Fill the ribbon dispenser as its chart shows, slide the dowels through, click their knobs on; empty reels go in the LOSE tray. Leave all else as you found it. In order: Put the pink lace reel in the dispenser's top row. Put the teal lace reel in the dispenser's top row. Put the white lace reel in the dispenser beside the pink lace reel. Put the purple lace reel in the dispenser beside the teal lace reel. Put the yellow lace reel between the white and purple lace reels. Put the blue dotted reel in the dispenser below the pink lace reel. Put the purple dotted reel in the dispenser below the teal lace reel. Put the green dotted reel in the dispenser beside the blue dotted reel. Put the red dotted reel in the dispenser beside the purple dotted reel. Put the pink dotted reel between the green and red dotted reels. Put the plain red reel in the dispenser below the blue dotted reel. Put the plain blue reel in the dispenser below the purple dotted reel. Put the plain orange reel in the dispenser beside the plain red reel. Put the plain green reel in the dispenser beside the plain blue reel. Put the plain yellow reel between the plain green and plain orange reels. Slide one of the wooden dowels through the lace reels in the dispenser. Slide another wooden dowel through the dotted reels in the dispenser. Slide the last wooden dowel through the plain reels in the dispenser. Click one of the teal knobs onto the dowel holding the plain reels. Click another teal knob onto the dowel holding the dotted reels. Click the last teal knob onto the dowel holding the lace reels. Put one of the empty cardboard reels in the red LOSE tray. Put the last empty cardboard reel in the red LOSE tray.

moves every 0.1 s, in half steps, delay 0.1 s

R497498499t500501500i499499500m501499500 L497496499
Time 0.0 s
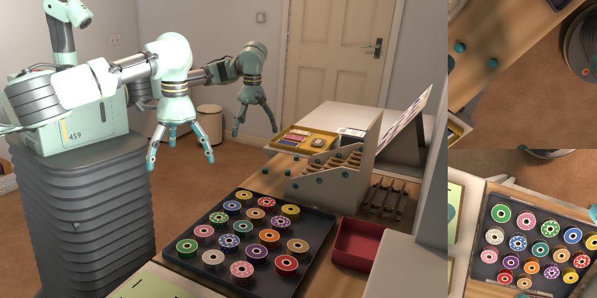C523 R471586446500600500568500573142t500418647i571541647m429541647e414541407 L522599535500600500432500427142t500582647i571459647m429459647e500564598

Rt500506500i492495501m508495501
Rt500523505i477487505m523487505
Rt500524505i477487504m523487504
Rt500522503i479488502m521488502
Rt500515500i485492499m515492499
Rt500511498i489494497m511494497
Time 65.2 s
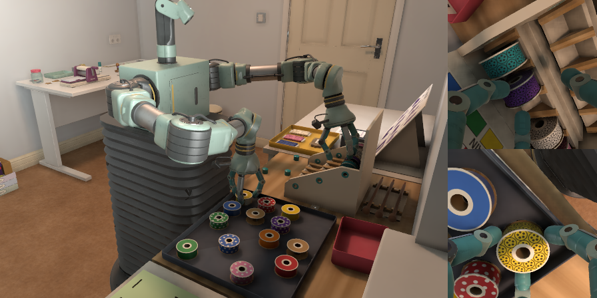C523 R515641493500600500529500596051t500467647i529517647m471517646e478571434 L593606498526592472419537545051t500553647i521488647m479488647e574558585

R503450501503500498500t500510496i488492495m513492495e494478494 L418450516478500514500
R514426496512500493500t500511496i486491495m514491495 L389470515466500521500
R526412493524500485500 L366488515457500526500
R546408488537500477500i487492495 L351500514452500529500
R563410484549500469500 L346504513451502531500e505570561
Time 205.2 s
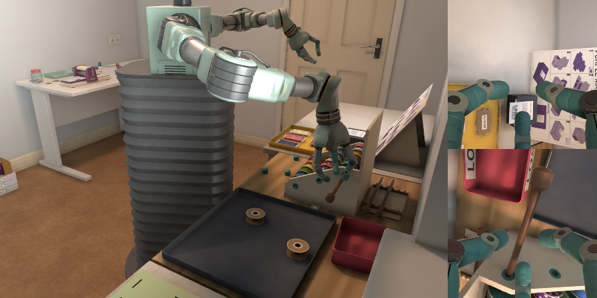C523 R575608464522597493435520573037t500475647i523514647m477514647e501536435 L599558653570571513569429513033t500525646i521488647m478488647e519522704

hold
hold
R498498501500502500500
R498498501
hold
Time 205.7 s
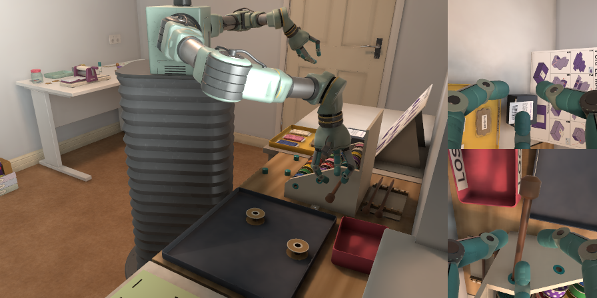C523 R574608462520598499442513581036t500474647i523513647m477513647e499536434 L599558653570571513569429513033t500525646i521488647m478488647e519522704

hold
R495498496506506501500t500504500i496498500m504498500
R493498488511514503500t500505500i496497500m505497500
R487498475522530505500t500505500i496497500
R483498466533546508500t500505500i496497500m505497500
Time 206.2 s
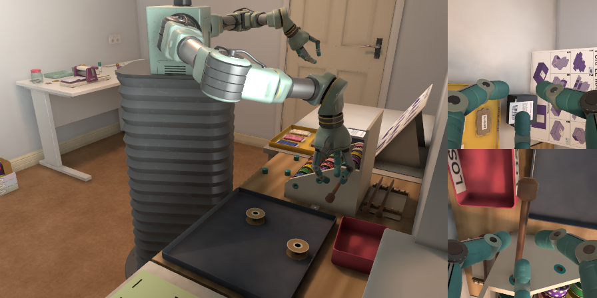C523 R574608461519598501446510584028t500478647i520511647m481511647e499536434 L599558653570571513569429513033t500525646i521488647m478488647e519522704

R477500455544558510500t500505500i495498500m505497500
R476500449550568512500t500505500i495498500m505497500
R472502444554572511500t500505500i495497500m505497500
R474500443554574511500t500505500i495497500m505497500
R472502444554574511500t500505500i495497500m505497500
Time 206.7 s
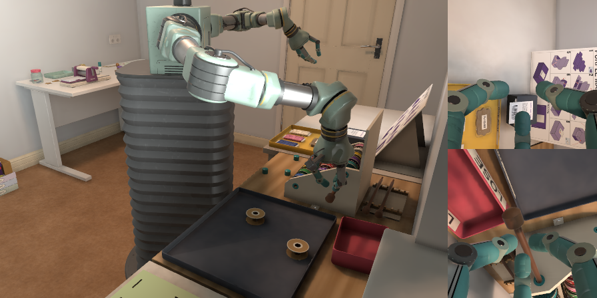C523 R570608453516596521480483596015t500485647i514508647m487508647e492535431 L599558653570571513569429513033t500525646i521488647m478488647e519522704

R472500444554572511500t500505500i495497500m505497500
R475502448551570511500t500505500i495497500m505497500
R475500452546564509500t500505500i495497500m505497500
R480500463536550508500t500501500i498499499m503498499
R485498472528536506500t500505498i494496497m507496496
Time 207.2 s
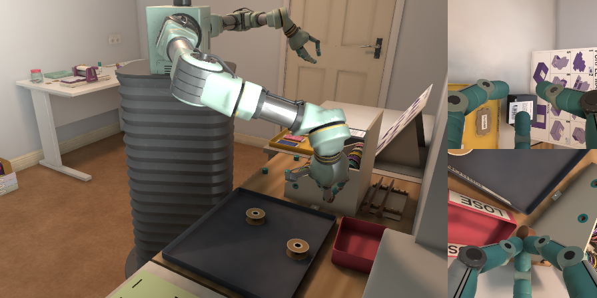C523 R565609442527585546532448579000t500492647i507504648m493504648e484536429 L599558653570571513569429513033t500525646i521488647m478488647e519522704

R491498485517522504500i493496496
hold
Rt500505498
hold
hold
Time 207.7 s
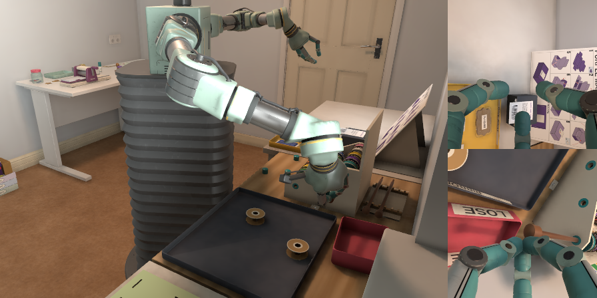C523 R564609439531581550543441569000t500493647i507504647m494504648e482537428 L599558653570571513569429513033t500525646i521488647m478488647e519522704

R498502504
R498510504
R497522507
R495532508i494496497e510508505
R497534511
R501530516t500504498
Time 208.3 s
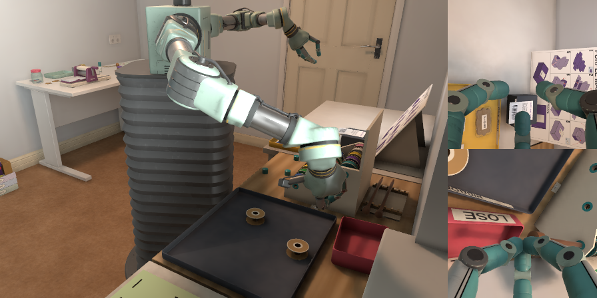C523 R564613440531581550543441569000t500493647i507504647m494504648e483538429 L599558653570571513569429513033t500525646i521488647m478488647e519522704

R508520521
R511510526
R515500528
R519496531
R521492534m506497497
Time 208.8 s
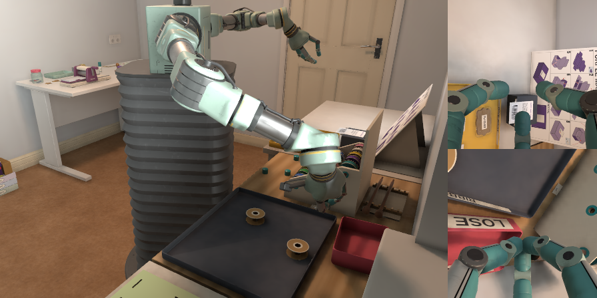C523 R566617444531581550543441569000t500493647i507504647m494504648e485539429 L599558653570571513569429513033t500525646i521488647m478488647e519522704

R523492537i495497497
R524490539
R524492542
R525492544
R525492544
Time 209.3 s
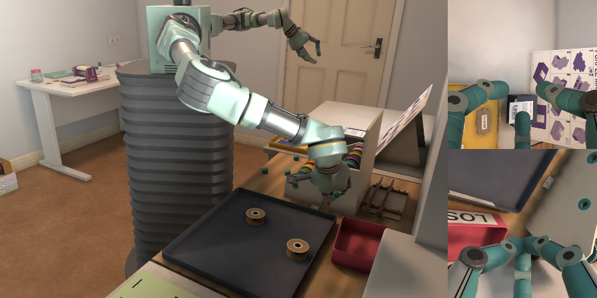C523 R571616451531581550543441569000t500493647i507504647m494504648e488540430 L599558653570571513569429513033t500525646i521488647m478488647e519522704

R526492545
R525492544t500503498
R525494544
R521496541
R519498535t500504498e527500509
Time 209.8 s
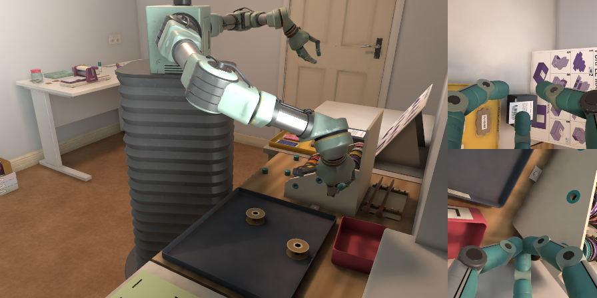C523 R576615460531581550543441569000t500492647i507504647m494504648e492541432 L599558653570571513569429513033t500525646i521488647m478488647e519522704

R516496530
R514496527
R511496526
R512498523
R512498523
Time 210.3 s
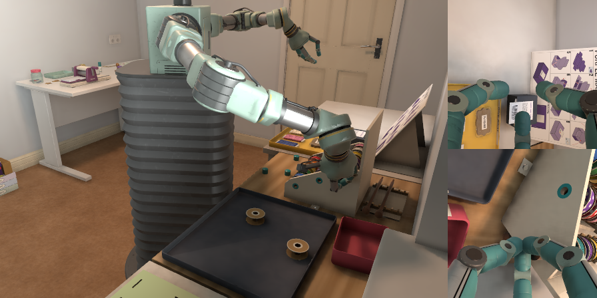C523 R579615466531581550543441569000t500492647i507504647m494504648e495541433 L599558653570571513569429513033t500525646i521488647m478488647e519522704

R511498521
R510498520
R508498516
R505496511
R503496508m505498497
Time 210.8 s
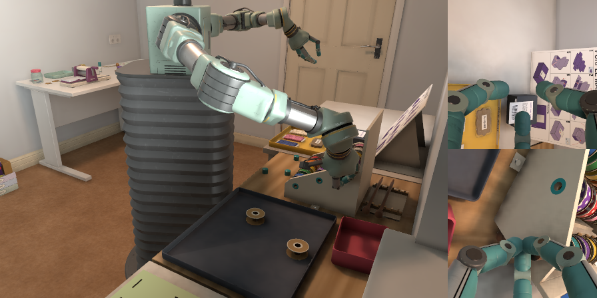C523 R582615470531581550543441569000t500492647i507504647m494504648e498541434 L599558653570571513569429513033t500525646i521488647m478488647e519522704

hold
hold
hold
hold
R493494493t500503498
R486490485t500498499i500500498m500501498
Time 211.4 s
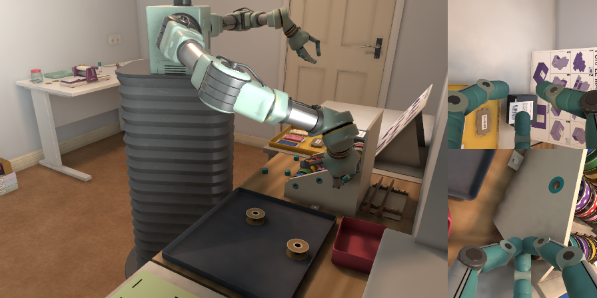C523 R582615470531581550543441569000t500492647i507504647m494504647e498541434 L599558653570571513569429513033t500525646i521488647m478488647e519522704

R469478465497496499500t500487500i510505500m490506500
R450468446494492501500t500482500i516509500m484510500
R426452426488486503500t500484500m485509500
R408442411482482504500t500492500
R392432402477478505500m496502500
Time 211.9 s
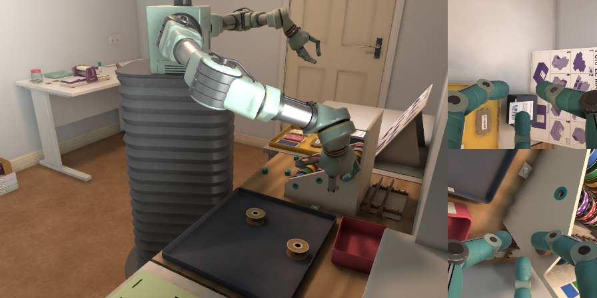C523 R576611463529583549541444572030t500476647i519511647m481512647e492538431 L599558653570571513569429513033t500525646i521488647m478488647e519522704

R383430398475474506500
R379428396474472507500
R376428395474472507500t500501500m500499500
R378428394474472507500
R376428395474472507500
